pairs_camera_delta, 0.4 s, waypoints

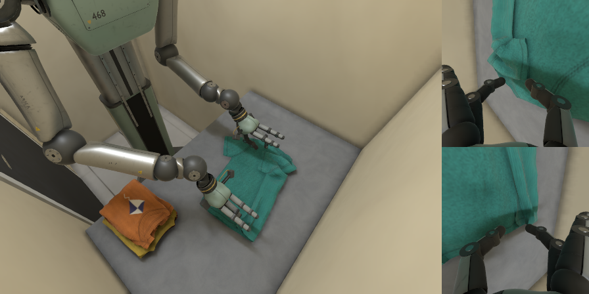R 37 228 728, 49 71 50, 63 10 -77, 34, tips 0 -27 145, 23 101 131, 0 25 146, -23 100 132. L 163 -5 872, 56 74 37, -62 8 78, 34, tips 0 27 145, 23 -101 130, 0 -25 146, -23 -103 129. Base. Camera 785, -2 -57 -82

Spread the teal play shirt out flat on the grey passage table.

R: position x=-48 y=-55 z=-40 rotation rx=+7.4 ry=+3.2 rz=+6.6 grip=-1 thumb thumb_x=+0 thumb_y=+0 thumb_z=+0 index index_x=+0 index_y=+3 index_z=-3 middle middle_x=+0 middle_y=+0 middle_z=+0 ring ring_x=+0 ring_y=+3 ring_z=-3 | L: position x=-30 y=-44 z=-38 rotation rx=-3.1 ry=-12.0 rz=-0.1 grip=+1 thumb thumb_x=+0 thumb_y=+1 thumb_z=+0 index index_x=+0 index_y=-1 index_z=-1 middle middle_x=+0 middle_y=-1 middle_z=+0 ring ring_x=+0 ring_y=+0 ring_z=+0 | base forward=+0 left=+0 turn_left=+0.0
